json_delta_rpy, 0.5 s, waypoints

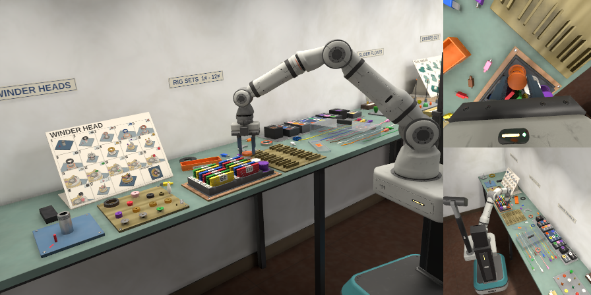R 568 -365 72, 0 0 -100, -84 54 0, 42. Base. Camera 1124 906 509, -32 -90 -28, -93 35 -8

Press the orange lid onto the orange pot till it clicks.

{"arm": {"position": {"x": 0.0, "y": 0.2, "z": -8.7}, "rotation": {"roll": 0.1, "pitch": -0.1, "yaw": 0.1}, "grip": 0.31}}
